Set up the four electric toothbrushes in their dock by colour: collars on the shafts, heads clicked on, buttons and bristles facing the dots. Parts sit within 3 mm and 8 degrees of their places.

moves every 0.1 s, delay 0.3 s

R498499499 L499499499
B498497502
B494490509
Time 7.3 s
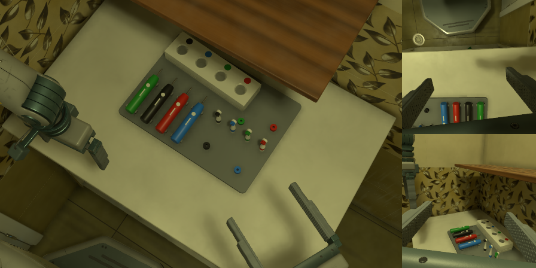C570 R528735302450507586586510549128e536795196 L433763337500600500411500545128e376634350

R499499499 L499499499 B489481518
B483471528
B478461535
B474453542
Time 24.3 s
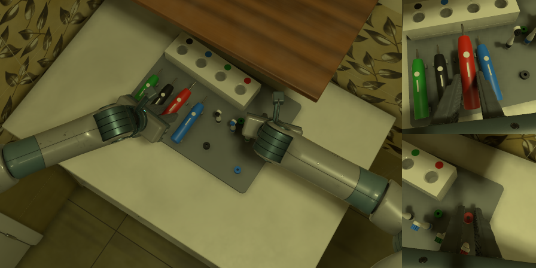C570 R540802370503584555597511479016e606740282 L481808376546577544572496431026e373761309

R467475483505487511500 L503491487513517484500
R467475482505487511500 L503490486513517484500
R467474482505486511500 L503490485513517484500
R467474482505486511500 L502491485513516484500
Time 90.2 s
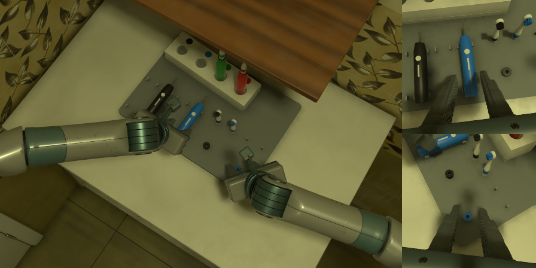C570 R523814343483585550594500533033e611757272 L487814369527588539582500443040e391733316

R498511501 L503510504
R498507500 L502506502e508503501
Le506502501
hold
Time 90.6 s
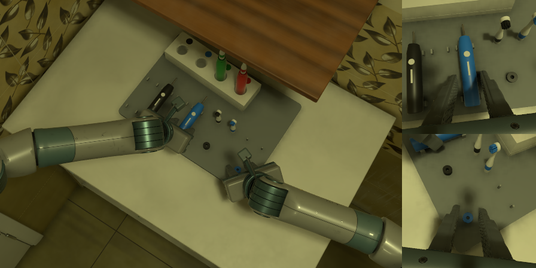C570 R523820344483585550594500533033e610761272 L489820372527588539583500444040e394737317

R499500499 L498500499
hold
hold
R499499499500500501466 L499499499500500500460
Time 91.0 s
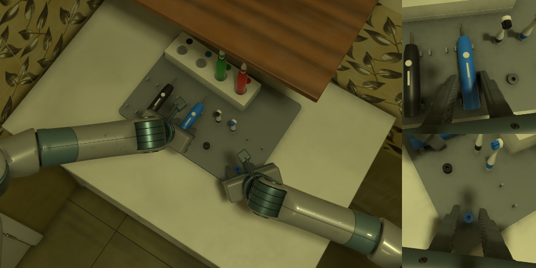C570 R523821345483585550594500533033e610761272 L490821372527588539583500444040e395737317

hold
hold
hold
hold
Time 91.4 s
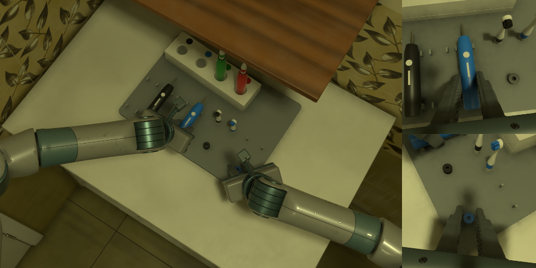C570 R523821345482585550594501533017e610761272 L489821372527588539583500444026e394737317

hold
R500496499 L499496499
R499491500 L499491499
R499482500 L499481499500501499500
R497473500501500501500 L498472499501502498500
R494469501501499503500 L497469498503505496500
R491469503501498506500 L496471498506508493500
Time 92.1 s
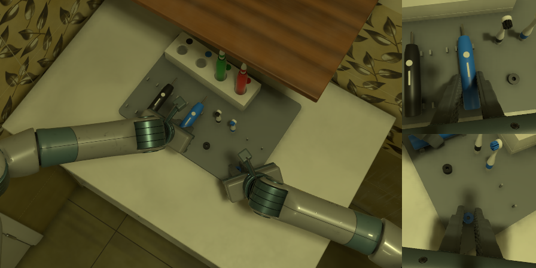C570 R523819345482585550594501533017e610760272 L490819372527588539582500443026e394736317

R488472505501497508500 L494480498509511489500
R485476507501496511500 L492489498510514486500e457513491
R483479508502496512500 L491495497511516485500
R482480508502496513500 L491496497512516485500
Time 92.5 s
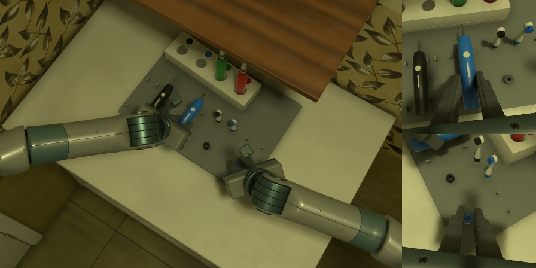C570 R521810346477583550594505535017e611757272 L489810372535584541578498437026e387733316

R482480508502496513500 L491497495512516485500
R483480508502496513500 L491497495512516484500
R483480508502496513500 L491496495512516484500
R483480508502496513500 L491496495512517484500
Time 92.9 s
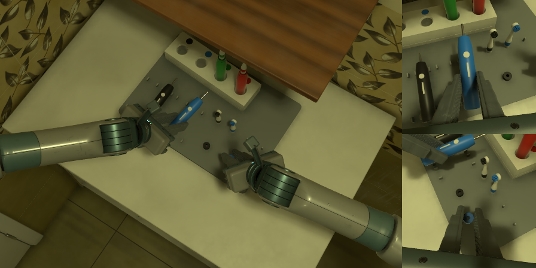C570 R516803349463578550590517539017e612756270 L486809371556571543565495424026e372740312

R483481507502496513500 L491497494512517485500e483491493
R483480507502496513500 L491496495512516484500e496468500
R483480507502496513500 L489495496512515484500e508461506
R483480508502496513500 L488495495512515484500e513467507
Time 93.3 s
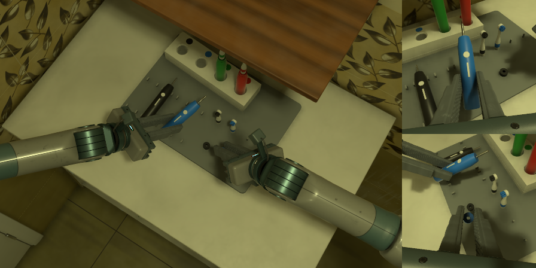C570 R510797351450571550585529544017e613756269 L484809370575554539549495413026e361745307

R483479508502496513500 L488495493512516485500e512483507
R483479508502496512500e499504502 L488495491512517485500e511500505
R484480507502496512500e496503504 L489495491511517486500e507514504
R485481506501497511500 L490495491510516486500e505522501
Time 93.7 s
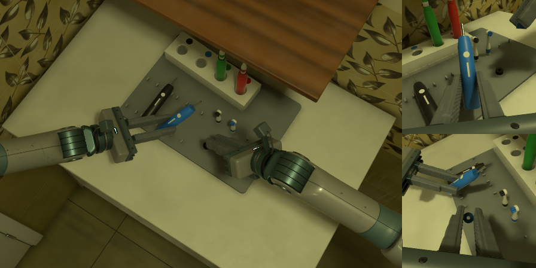C570 R505791354439562548578540548017e613757269 L480808369588535531533501406026e363735308

R488485505501497509500 L491496492508512489500e502526500
R491489503501498507500 L493498493506509492500e502524500
R494493501 L496498496504505495500
hold
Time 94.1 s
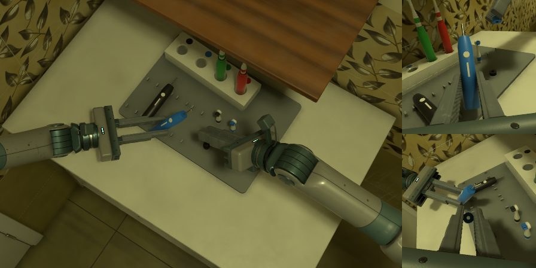C570 R500785357430553547571548551017e612757270 L477807367597519517516508402026e364740309

R498497499
hold
L499498499
hold
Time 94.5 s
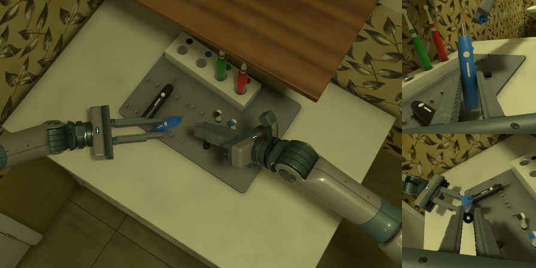C570 R499784357427550546568551552017e612758270 L476807366598514514512511401026e364744308

hold
R497498502
R495496506
R491493513500499500500
R487491519
R485491522
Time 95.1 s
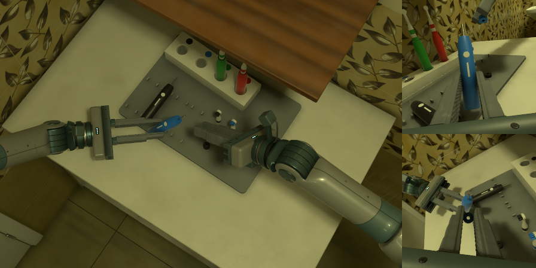C570 R499784358427550546568551553017e611758271 L476806366598514514512511401026e364744308

R485492520
R488495515501500500500
R490499509
R492503504
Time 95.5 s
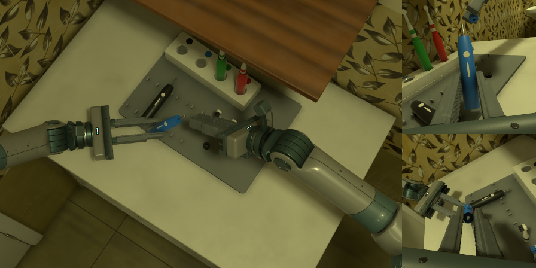C570 R494781365427551545568551553017e606758277 L476806366598514514512511401026e364744308

R493505501
R493507500
R493507499
R494506499
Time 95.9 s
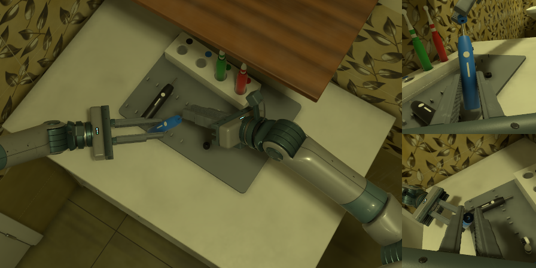C570 R492782367427550546568551553017e604759280 L476806366598514514512511401026e364744308

R495504499
R497502499
hold
hold
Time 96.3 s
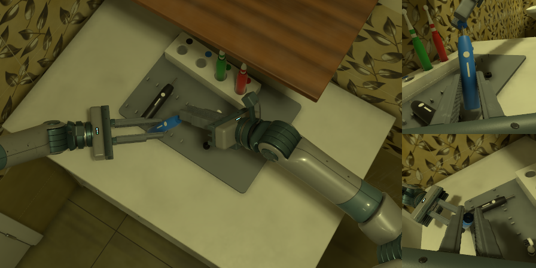C570 R490784368426550546568551553017e603761281 L476806366598514514512511401026e364743308

hold
R498500498500499500500
R497502498
R495505499
R494507499500500500500
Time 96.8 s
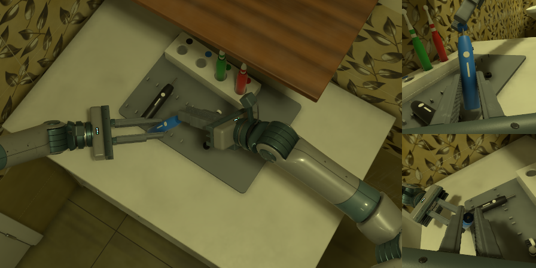C570 R490785368426550546568551553017e603761281 L476806366598514514512511401026e364743308

R493507499
R493507499
R495505499
R496503499500500500514
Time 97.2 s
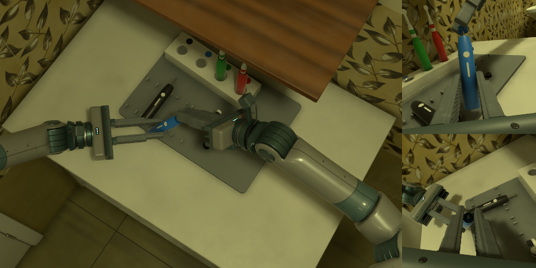C570 R488787368426550545567551554017e602762281 L476806366598514514512511401026e364744308

hold
hold
hold
hold
